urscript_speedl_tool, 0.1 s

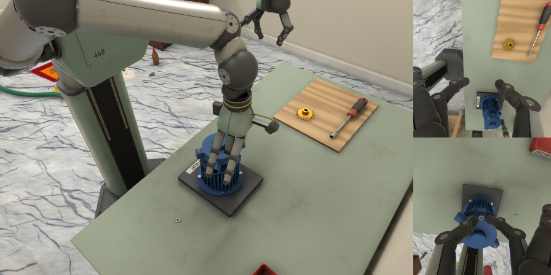R 46 574 497, 1 100 0, -47 0 -88, 13, tips 0 -16 145, 23 102 129, 0 15 146, -23 102 130. L 167 470 846, 0 100 -1, 75 0 -66, 47, tips 0 33 145, 23 -103 129, 0 -32 146, -23 -103 129. Base. Camera 761, -4 73 68, 100 5 0

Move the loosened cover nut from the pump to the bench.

speedl(in_tool([-0.001, -0.003, 0.029, 0.00, 0.00, 0.00]), a=5) # right
rq_move(227) # right
set_thumb([0.000, 0.000, 0.000]) # right
set_index([0.000, 0.000, 0.000]) # right
set_middle([0.000, 0.000, 0.000]) # right
set_ring([0.000, 0.000, 0.000]) # right
speedl(in_tool([0.000, 0.000, 0.000, 0.00, 0.00, 0.00]), a=5) # left
rq_move(158) # left
set_thumb([0.000, 0.000, 0.000]) # left
set_index([0.000, 0.000, 0.000]) # left
set_middle([0.000, 0.000, 0.000]) # left
set_ring([0.000, 0.000, 0.000]) # left
set_base([0.000, 0.000, 0.00])
